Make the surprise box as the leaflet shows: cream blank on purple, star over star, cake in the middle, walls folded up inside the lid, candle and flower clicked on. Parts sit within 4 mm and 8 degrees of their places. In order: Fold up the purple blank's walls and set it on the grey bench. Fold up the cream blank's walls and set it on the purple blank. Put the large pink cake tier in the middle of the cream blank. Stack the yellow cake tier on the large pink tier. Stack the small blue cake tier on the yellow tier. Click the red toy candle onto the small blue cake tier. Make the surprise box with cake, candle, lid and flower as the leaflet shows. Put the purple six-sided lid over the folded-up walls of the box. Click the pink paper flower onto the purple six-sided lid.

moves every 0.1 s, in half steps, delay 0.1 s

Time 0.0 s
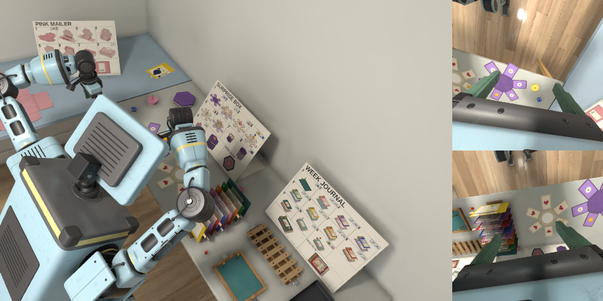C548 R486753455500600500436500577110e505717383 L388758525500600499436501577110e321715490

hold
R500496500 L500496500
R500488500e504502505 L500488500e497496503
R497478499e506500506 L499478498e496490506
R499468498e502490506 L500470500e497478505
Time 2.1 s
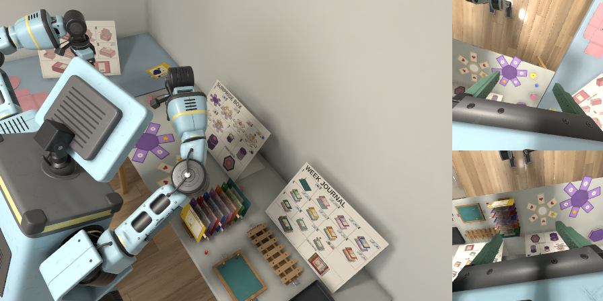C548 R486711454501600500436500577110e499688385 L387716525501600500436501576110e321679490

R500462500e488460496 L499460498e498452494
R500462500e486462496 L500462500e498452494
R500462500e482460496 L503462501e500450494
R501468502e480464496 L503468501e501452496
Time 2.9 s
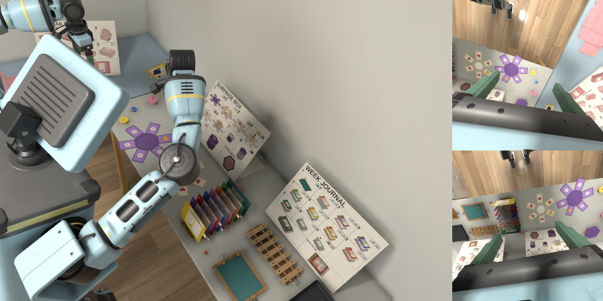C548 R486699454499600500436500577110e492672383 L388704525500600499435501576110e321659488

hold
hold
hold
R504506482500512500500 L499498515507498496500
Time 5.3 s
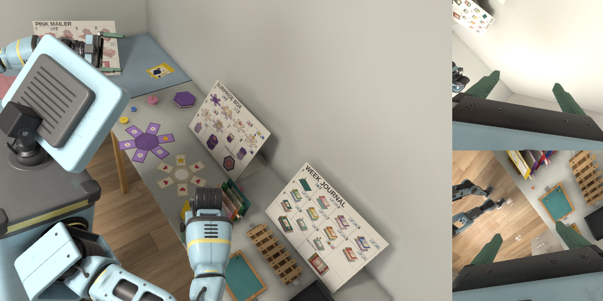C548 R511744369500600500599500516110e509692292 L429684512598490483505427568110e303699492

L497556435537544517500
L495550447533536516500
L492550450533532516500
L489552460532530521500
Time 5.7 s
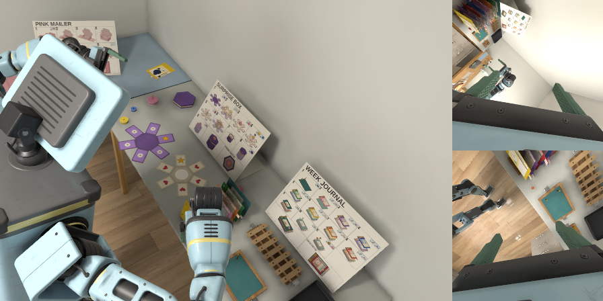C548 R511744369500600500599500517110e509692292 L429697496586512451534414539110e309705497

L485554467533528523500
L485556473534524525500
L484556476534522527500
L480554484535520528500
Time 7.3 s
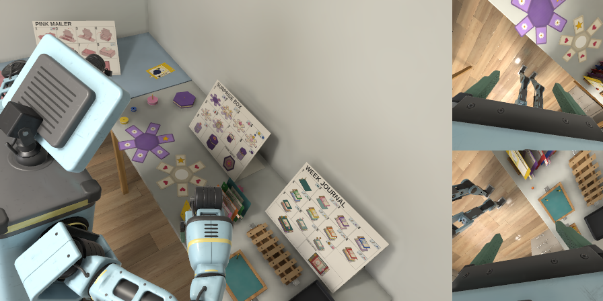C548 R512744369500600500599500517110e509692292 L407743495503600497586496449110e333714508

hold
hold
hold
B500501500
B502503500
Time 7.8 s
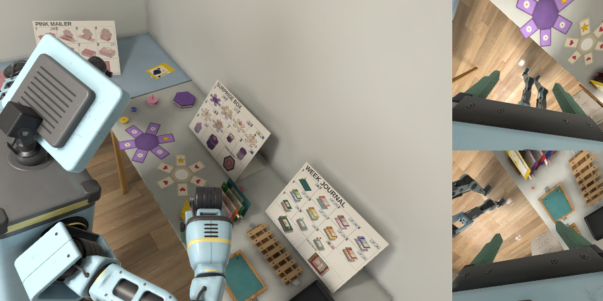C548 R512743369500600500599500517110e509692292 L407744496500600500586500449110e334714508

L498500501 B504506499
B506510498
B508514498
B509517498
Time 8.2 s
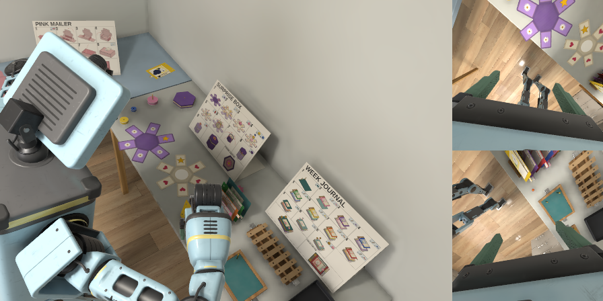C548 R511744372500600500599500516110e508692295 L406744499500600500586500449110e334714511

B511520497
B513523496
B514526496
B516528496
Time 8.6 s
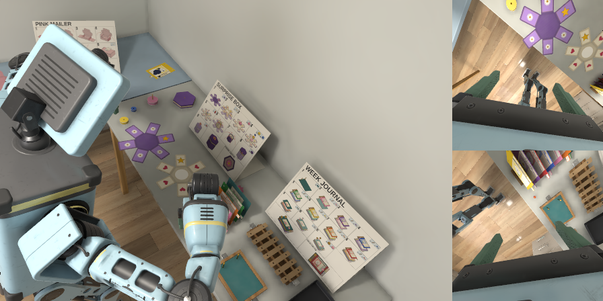C548 R509743382500600500599500515110e506692303 L405743510500600500586500448110e333714521

B517530496
B518532496
B519534495
B520536495
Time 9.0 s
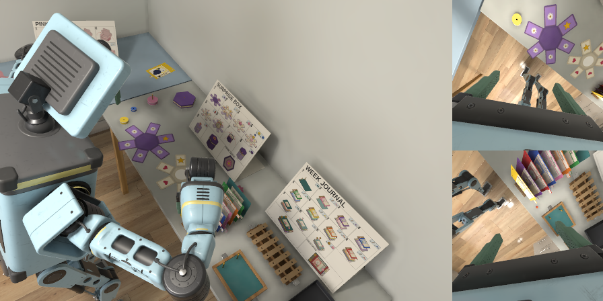C548 R506743396500600500599500514110e502692317 L404744525500600500585500447110e332714537

B521537495
B521537495
B521538494
B521538494
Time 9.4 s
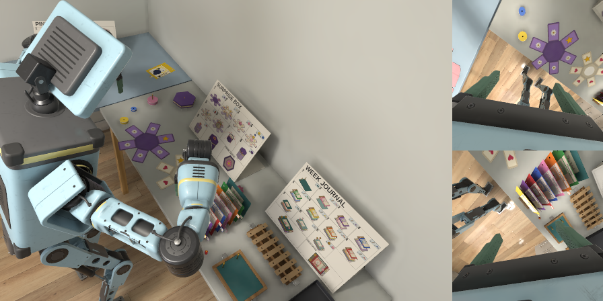C548 R503743413500600500599500512110e498692334 L403744544500600500584500446110e332714556

B521538495
B521537495
B521536495
B520535495
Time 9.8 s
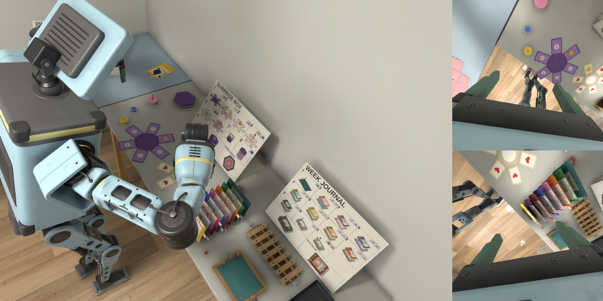C548 R500743430500600500599500511110e493692351 L403744562500600500583500444110e331714576

B519534495
B518533495
B517531496
B516528496
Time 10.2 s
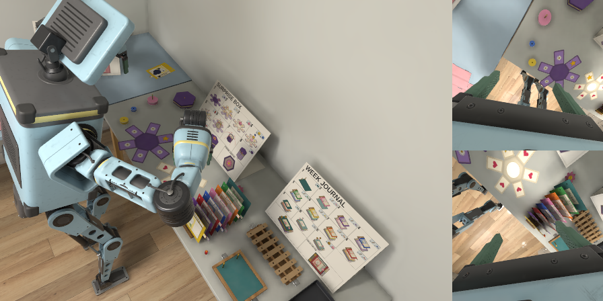C548 R498743445500600500600500509110e490692366 L402744579500600500582500443110e331714594

B514525496
B513523497
B511520497
B510517497
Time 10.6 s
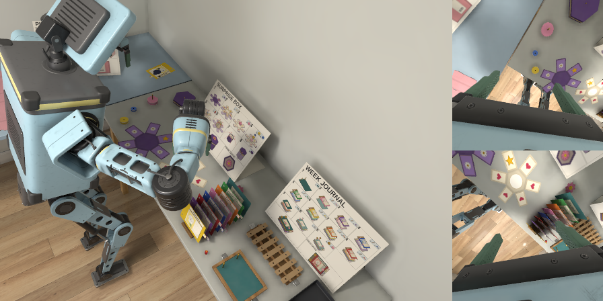C548 R496743456500600500600500508110e488692378 L402744591500600500582500442110e331714608

B508514498
R501500497 B506510499
B504507499
hold
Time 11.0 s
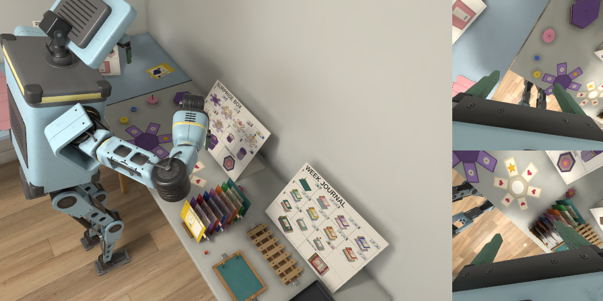C548 R496743462500600500600500508110e486692385 L403744598500600500581499442110e332714615

hold
hold
hold
hold
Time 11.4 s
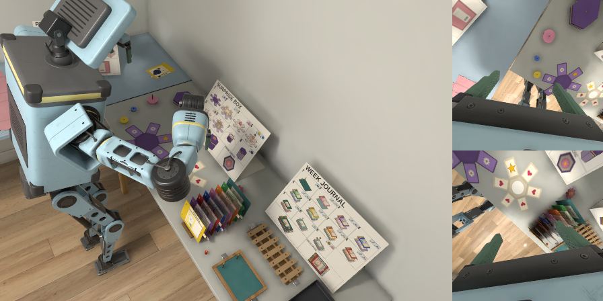C548 R496743462500600500600500507110e486692386 L403744598500600500581500442110e332714616

L502502499500500500497
L511514490500496500500
L524528477500492500491e524510503
L542546461500488500500e543520503
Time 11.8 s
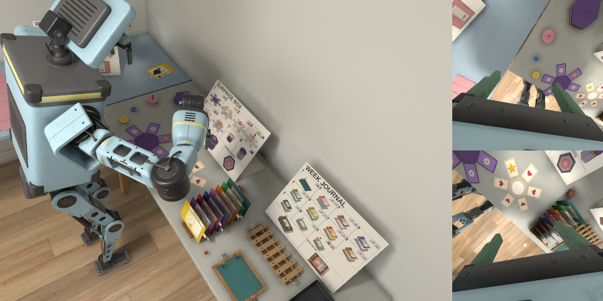C548 R496743462500600500600500508110e486692386 L404746596500600500583500444101e333715617

L555562450500484500493e563534500
L564574441498480501500
L568578437498478501494
L569578435500480500500
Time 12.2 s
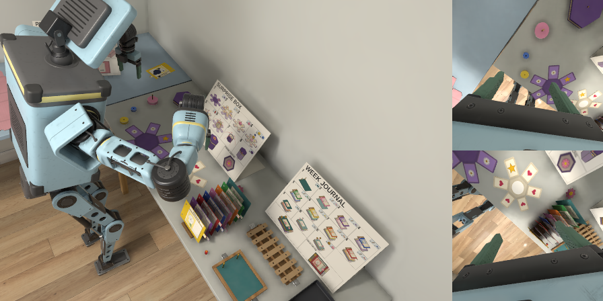C548 R496743462500600500600500508110e486692386 L417760585500600499589500455089e346722616

L569580435500480500493
L569580435499478498500
L570578437499478498494
L564574441500480500500
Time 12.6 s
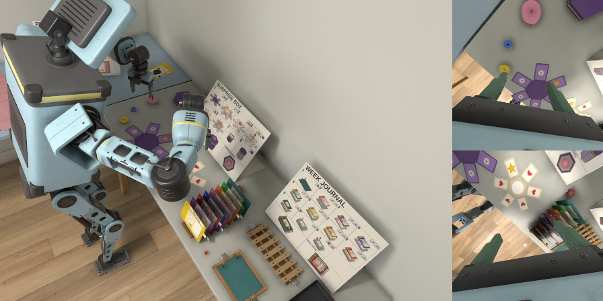C548 R496743462500600500600500508110e486692386 L432778570500600500595500470076e364734611

L556566447500482500500
L544550460499486498500
L529532473499492498500
L513516487
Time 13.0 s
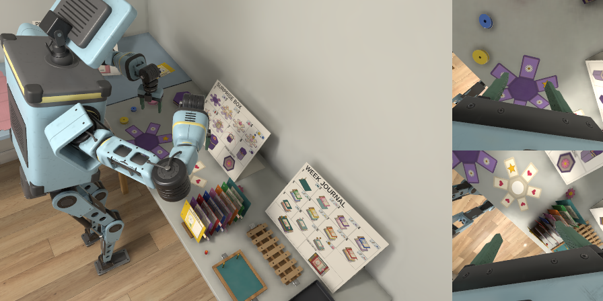C548 R496743462500600500600500508110e486692386 L443791560500600500598500481075e377743602

L503504497500500500497
L500500500
hold
hold
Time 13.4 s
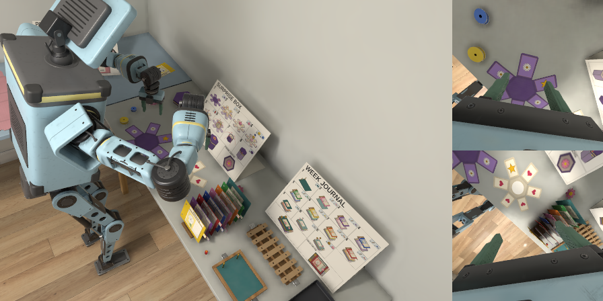C548 R496743462500600500600500508110e486692386 L445792559500600500598500482072e379744600

hold
L499520504
L500542506
L500568506503500501500
L503584508
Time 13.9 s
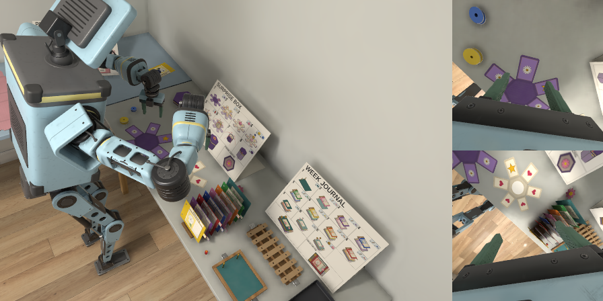C548 R496743462500600500600500508110e486692386 L445798560500600500598500482072e378746600

L502586506502502499500
L502576506
L501556504
L498536501
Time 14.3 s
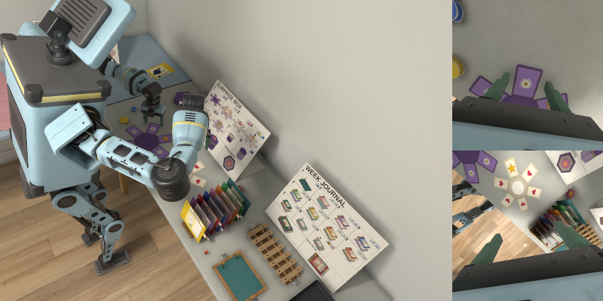C548 R496743462500600500600500508110e486692386 L445816561499600501598501481072e377752596

L500516500
L500506500
hold
L500502500500500500497
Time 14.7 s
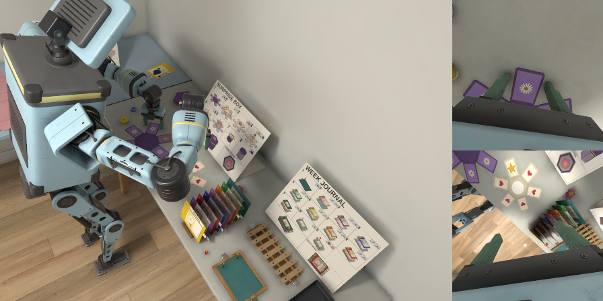C548 R496743462500600500600500508110e486692386 L445819561499600501598501481072e376754595

L500502500500500500497
L500502500500500500497
hold
L500502500500500500497
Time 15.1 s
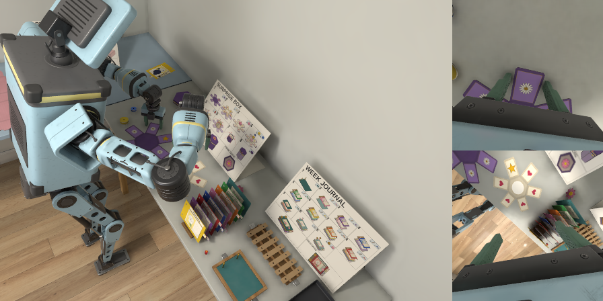C548 R496743462500600500600500507110e486692386 L445819561499600501598501481066e376754595

hold
L500502500500500500497
hold
L500502500500500500497
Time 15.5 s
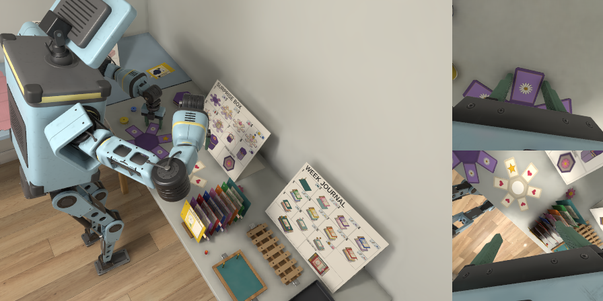C548 R496743462500600500600500508110e486692386 L445819561499600501598501481060e376754595

hold
L500502500500500500497
hold
L500502500500500500497
L500502500500500500497
L498502501500500500497
L498502501500500500497
L500502500500500500497
R500500500500500500495 L500500500500500500497
R501498502500502500500 L500484500500500500497e503488508
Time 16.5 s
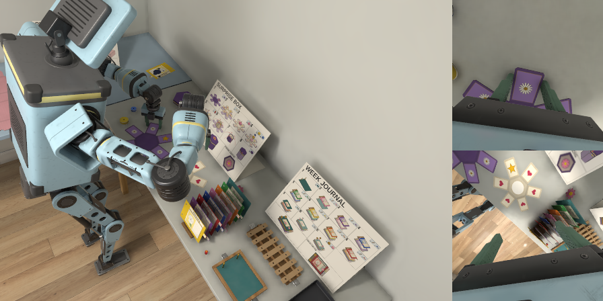C548 R496743462500600500600500508110e486692386 L445819561499600501598501481057e376754595

R501494504500504500478 L500462500
R503484509500512500500 L500448500
R503476516500518500470 L500444500
R504472520500520500500 L500442500
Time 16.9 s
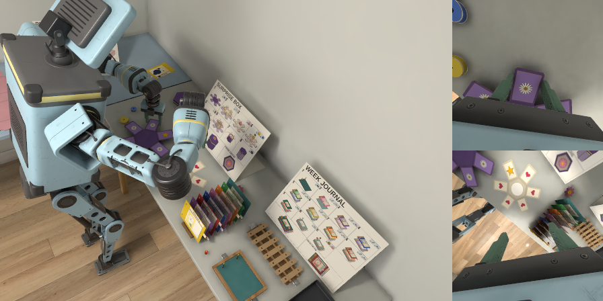C548 R496741463500600500600500501076e486691387 L445811561499600501598501481057e377751597

R504472520500520500470 L500440500500500500500
R507470521500522500500 L500434500
R506464523500526500488 L500424500
R507458527500530500500 L498408501
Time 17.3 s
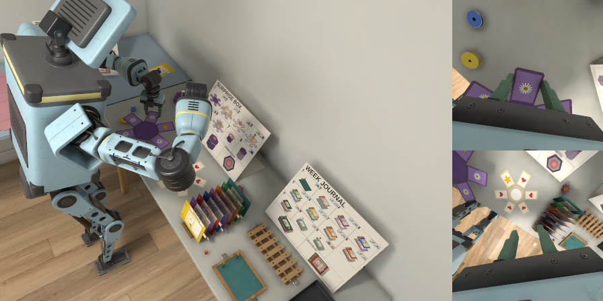C548 R497734468500600500599500484035e488687391 L445796561500600501598500481057e378746600

R508454531501532502500 L500390500e520440523
R509452533500534500500 L502384499e527404529
R509452533500536500500 L501382497500502500500e524390528
R508452531500536500500 L499382498e518390521
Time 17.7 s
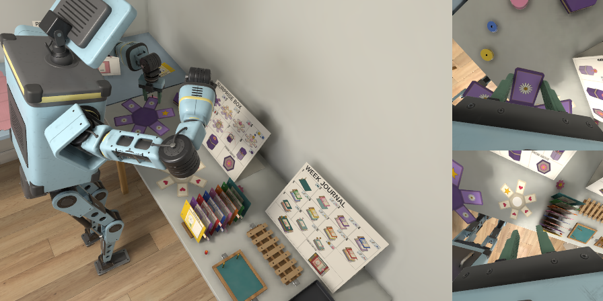C548 R499724475500600500591500460035e490681398 L445772561500600502598500481057e382732605

R506454532503534503500 L499386498499500503500e513394515
R496458544516532516500 L507388502499496503500e513396506
R482466554532528532500e501500502 L516398503498492501500e512404498
R466478564552522548500e503528478 L525422506498488501500e512424492
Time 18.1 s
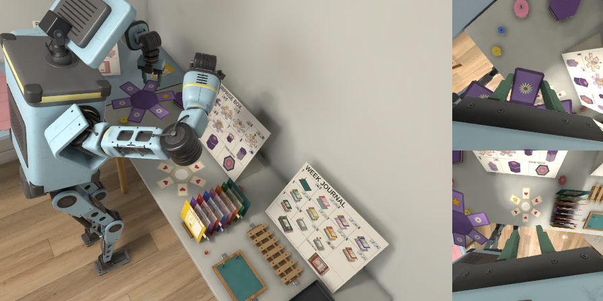C548 R499714484492599509578512438035e491676405 L446747562500600502599501483057e386708608

R456482570568516559500e503556459 L533440510500486500500e516448486
R454484570575512566500e501572451 L535452509500484500500e518460484
R453480568577510567500 L535454509500484500500e514454485
R453476566579510566500 L533456510499484498500e515458482
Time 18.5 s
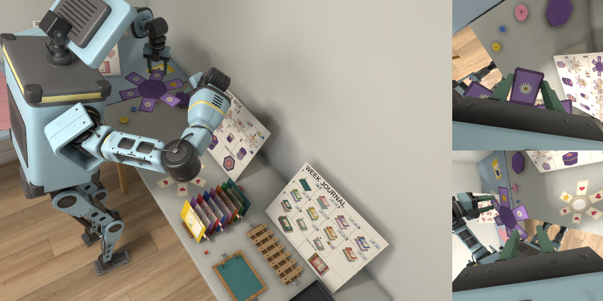C548 R489710499455570555551571451035e492686398 L453734564499600501600501494057e389695605

R457476561577512565500 L533458510499482498500
R466474551568512558500 L530460509499484498500
R477484539556510547500 L523472507498488501500
R489492523532506527500 L513484502
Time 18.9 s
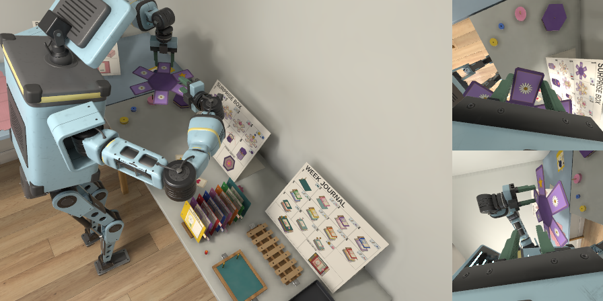C548 R481704512442509581507600495035e491703393 L460725566500600500600500507057e392688601

R496498508511502509500 L503494501
hold
hold
hold
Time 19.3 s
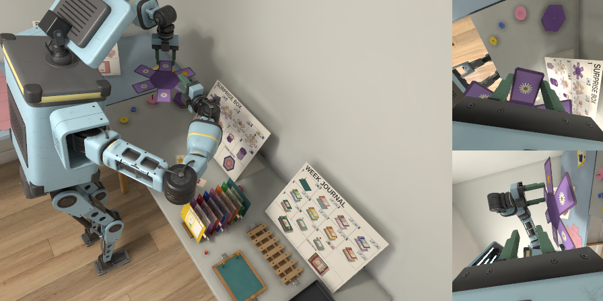C548 R480703513443497582500600504035e492709394 L460723566500600500600500508057e394687600

hold
R498520501
R495544504502500499500
R492568509
R489580512502500499500
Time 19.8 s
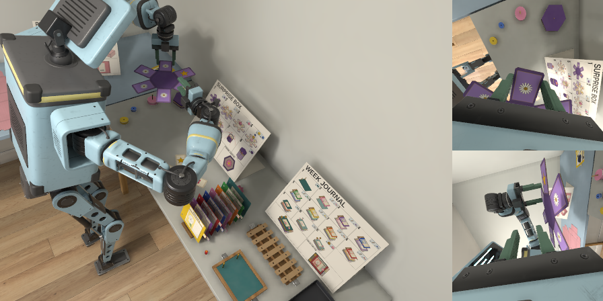C548 R479708514443496582500600504035e492711394 L460723566500600500600500508057e394687600

R483574518502500499500e506530517
R478556528502500499500e508522525
R473528539 L500500500
R469504546
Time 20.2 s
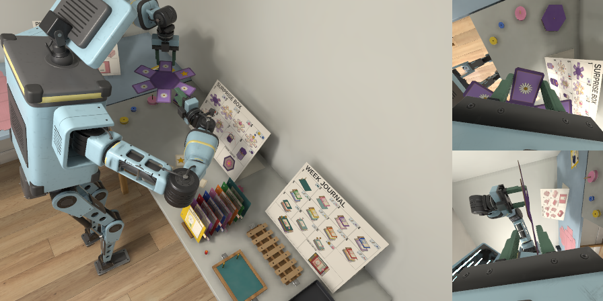C548 R476724518443495582500600506035e493718398 L460724566500600500600500508057e394687600

R470500544
R476498535
R487498519
hold
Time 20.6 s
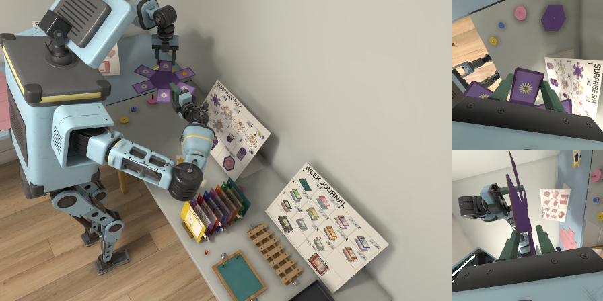C548 R470724527443495582500600506035e495720405 L461723566500600500600500508057e394687600

R499500498
R499500498500500500465
hold
hold
hold
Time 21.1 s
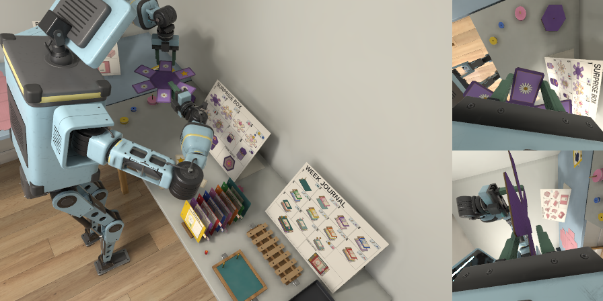C548 R469724528443495582500600506035e495720406 L461723566500600500600500508057e394687600

R500500500
hold
hold
hold
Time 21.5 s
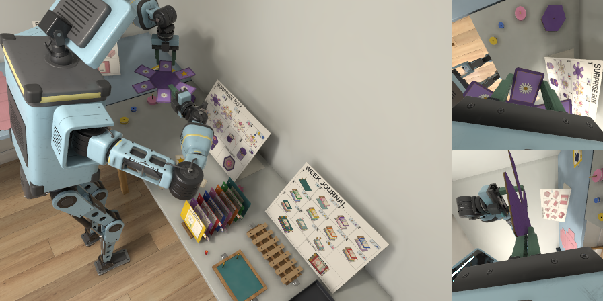C548 R469724528443495582500600506001e495720406 L461723566500600500600500508057e394687600

hold
hold
L500500500500500500516
hold
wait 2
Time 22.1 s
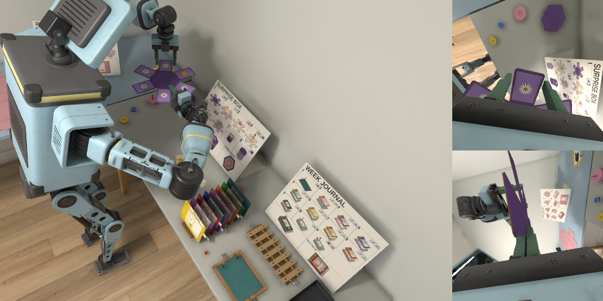C548 R469724528443495582500600506001e495720406 L461723566500600500600500508071e394687600

L501488502e497486499
L499468504504500499500e496464493
R511498501492510507500 L500464481501500491477e492464494
R525496500479526518500 L501478439495502478500e491480499
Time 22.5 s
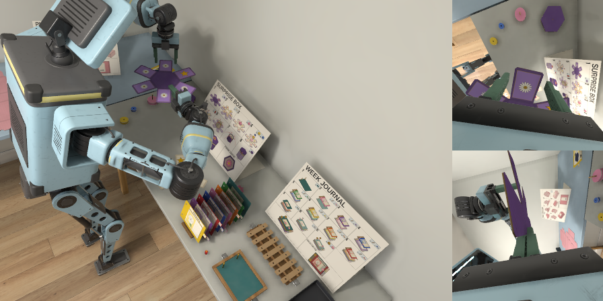C548 R469724528443495582500600506001e496720406 L461720567500600501600500508073e393683600

R536496501468540525500 L490492415488504470460
R541492503461546530500 L473490412480500466472
R540492506463542529500 L460482431475498468467
R536492507470536525500 L456466462477496474500
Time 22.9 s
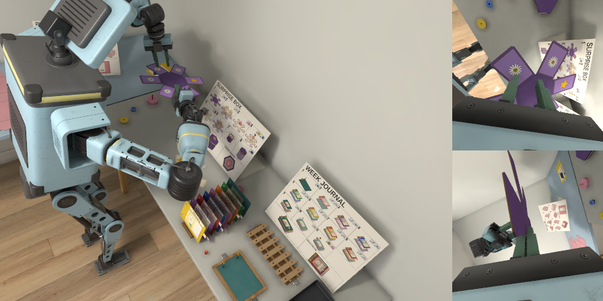C548 R476723528467507594481597486001e495710400 L458717550521598493598480508028e389682602

R532494508473532522500 L456456481478494480486
R527494506477528518500 L463456491480494485500
R520494504481522513500 L471460501486494490500
R514498504490512508500 L483474506492496494500
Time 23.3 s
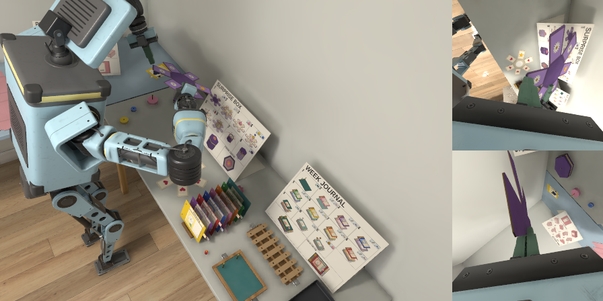C548 R483722530488523597460588474001e494691401 L449708544537591479593466516000e377683608

hold
L500500500
R500498500499500498500
hold
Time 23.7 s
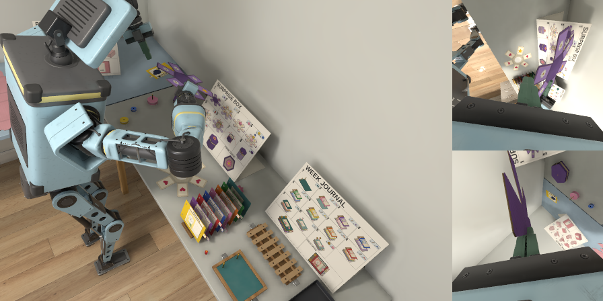C548 R485722530492527596456585472001e493686403 L447705545540589477591464519000e374683610

hold
L507518496
L518538490502502499500
L532552487504502499500
